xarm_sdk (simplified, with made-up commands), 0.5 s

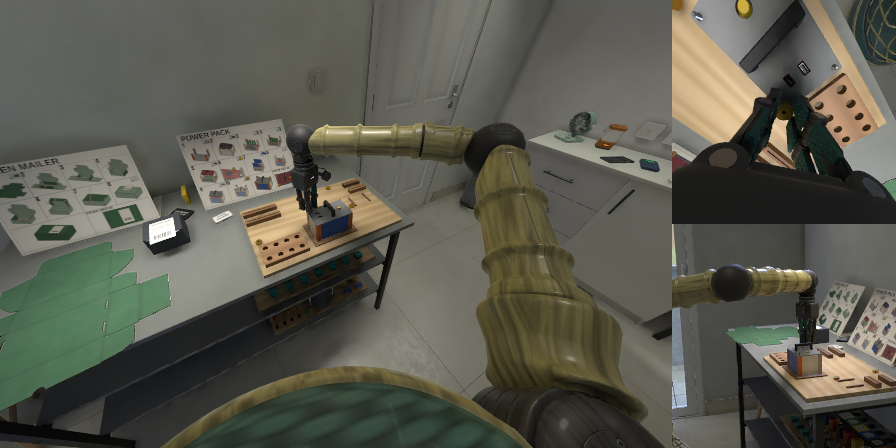R 771 -107 131, 0 0 -100, -70 71 0, 19. Camera 130 -24 618, 71 -21 -67, -28 -96 0
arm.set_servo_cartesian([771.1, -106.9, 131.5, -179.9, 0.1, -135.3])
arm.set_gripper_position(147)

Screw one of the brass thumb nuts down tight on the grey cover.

arm.set_servo_cartesian([771.0, -106.5, 127.9, -179.8, 0.0, -135.4])
arm.set_gripper_position(0)
